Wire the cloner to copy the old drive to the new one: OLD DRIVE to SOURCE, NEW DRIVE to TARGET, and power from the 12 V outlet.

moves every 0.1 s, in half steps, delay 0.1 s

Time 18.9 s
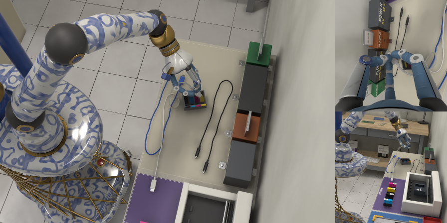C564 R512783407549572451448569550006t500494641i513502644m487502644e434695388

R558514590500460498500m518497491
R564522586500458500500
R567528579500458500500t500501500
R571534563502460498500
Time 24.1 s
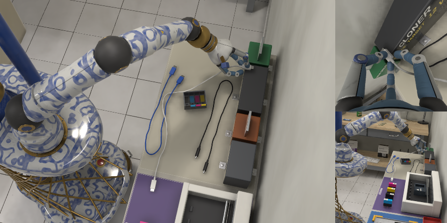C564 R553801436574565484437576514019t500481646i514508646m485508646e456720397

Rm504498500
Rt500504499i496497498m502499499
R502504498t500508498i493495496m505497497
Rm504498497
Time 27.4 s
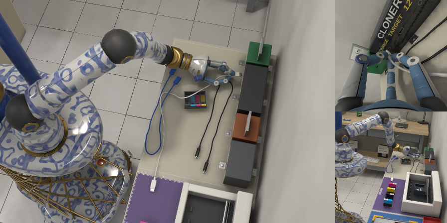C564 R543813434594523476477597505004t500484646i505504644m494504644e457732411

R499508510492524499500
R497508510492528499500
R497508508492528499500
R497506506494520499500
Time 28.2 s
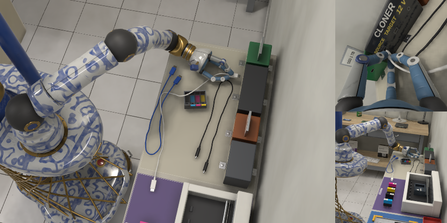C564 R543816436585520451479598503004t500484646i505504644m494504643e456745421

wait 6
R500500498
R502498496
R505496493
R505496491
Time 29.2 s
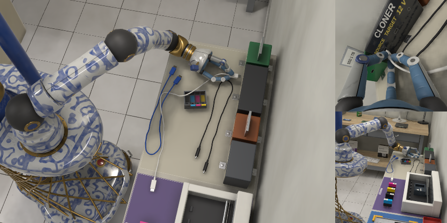C564 R543816436585520452479598503004t500484646i505504644m494504643e456745421

R505498493
R504498497
R504500499
R506500499
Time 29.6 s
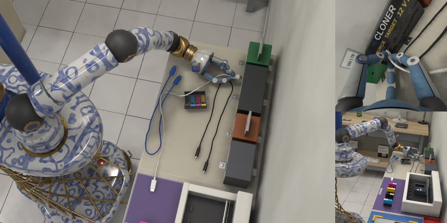C564 R544815434585520452479598503004t500484646i505504644m494504643e457745420

R506502501
R506502501
R506500499
R506500497
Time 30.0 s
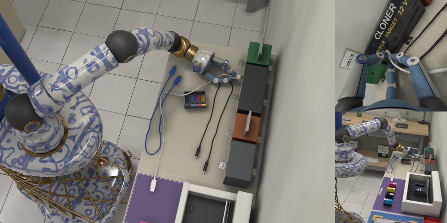C564 R545816435585520451479598503004t500484646i505504644m494504644e457746420

R508500497
R510502497
hold
hold
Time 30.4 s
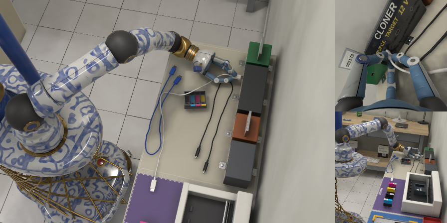C564 R546816435585520452479598503004t500484645i504504644m494504643e457746420

hold
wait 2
Rt500524485i474484477m525485478
R511500495t500526484i473483474m527484476
R513498494i472482474
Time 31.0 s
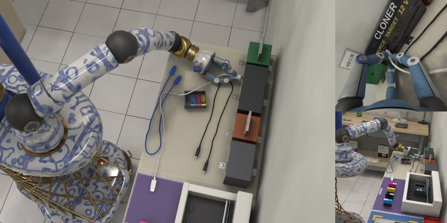C564 R546816435585519452479598503003t500485645i504504644m494504643e457746420

R513496494m527484475
R513500494
R513506492m527484476
R513510492
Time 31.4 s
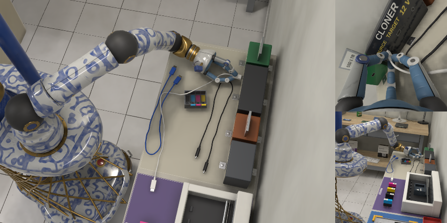C564 R546815435585519452479598503003t500485645i504504643m494504643e457746420

R513512494500500502500
R513506494
R513500494
R513494494
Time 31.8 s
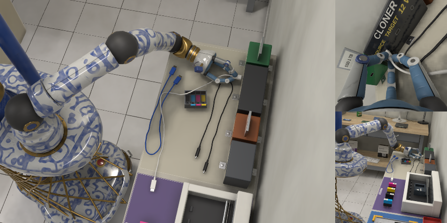C564 R546816434585519452479598503003t500486644i504505644m494504643e457747420

R513494492
R511498491
R511506491
R513510494
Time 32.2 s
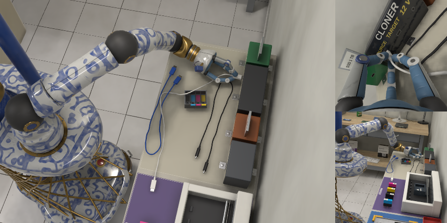C564 R547815434585520452479598503003t500486644i504505643m494504643e457746420

R513510494
R513506494
R513500494
hold
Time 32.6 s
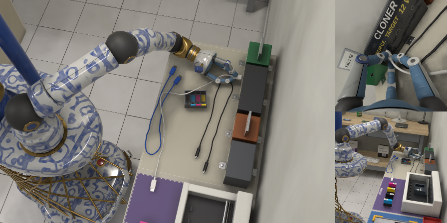C564 R547816434585519452479598503003t500486644i504505644m494504643e457747420

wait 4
R513502492t500528482i470479469m530481471
R515502490t500528481i469479467m531481469
R517498490
R518496488t500528481
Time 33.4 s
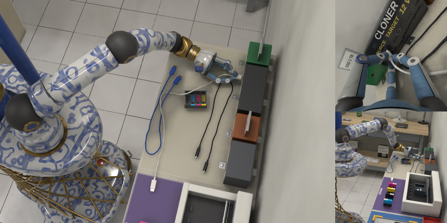C564 R547816434585520452479598503003t500486644i504505643m494505643e457747420

R520500488
R520506488
R515508492
R515510492
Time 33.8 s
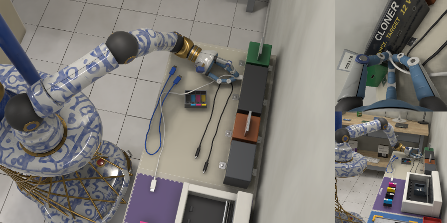C564 R548815434585520452479598503003t500486644i504505643m494505643e457747420

R515508492
R515504492
R515500492
R515498492
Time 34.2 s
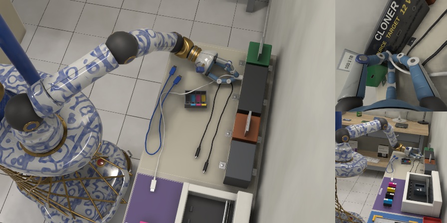C564 R548816434585519452479598503003t500486644i504505643m494505643e457747420

R515500492
R515504492e508506487
hold
hold
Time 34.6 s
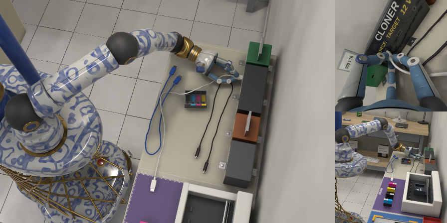C564 R548815434585520452479598503003t500486644i504505643m494505643e457747419

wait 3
R511504493t500523486i473481474m527483476
R505502495t500518491i479485483m521487484
R500502496t500512494i485488489m514490490
R496502498t500508497i491491494m509493495
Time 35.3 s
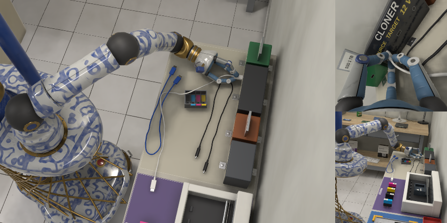C564 R548815434585520452479598503003t500486644i504505644m494505643e458747419

R494500499t500507497i493493495m507495496
R494500499t500505498i495494496m505496497
Rt500505498i497495497m504497497
Rt500504499i498496498m503498498
Rt500504499m503498499
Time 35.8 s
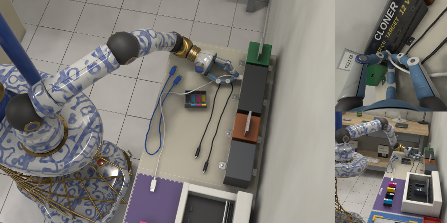C564 R547816434585520452479598503006t500483646i505505645m492505645e457746419

Rt500504499i499497499m502498499
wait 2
Rt500503498i500498499m501499499
Rt500499500i507502501m495503501
Rt500494500i514506501m489506501
Rt500493500i516507501m487507501
R498500500t500493500i514507501
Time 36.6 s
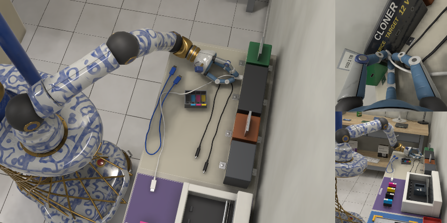C564 R546816434585520452479598503014t500481647i510507645m488507646e457746419

Rt500497500i511505501
Ri507504501
hold
hold
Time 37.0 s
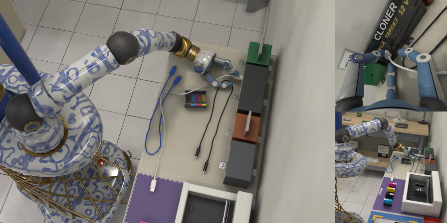C564 R546816434585520452479598503036t500475647i524513647m479512646e457746419

Ri500501500
R498498500i499500500
R494498501i498500500
R494494501i498499500
R494488499i498499500
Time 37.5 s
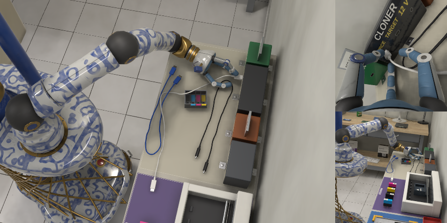C564 R546815434585520452478598503036t500475647i525514647m478512646e457746420

R487474490i498499500
R475460477i498499500
R462452461502504500500
R452458446504510500500
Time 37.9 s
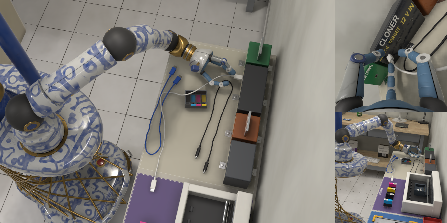C564 R542809432585520452479598503037t500475647i522513647m476513647e456739418

R444464435508518503500m505499499
R442472430511528505500t500503499i496497498m506497498e492448465
R444480431515534506500t500504499e496458463
R444484429517536506500t500502500i498499500m503498500
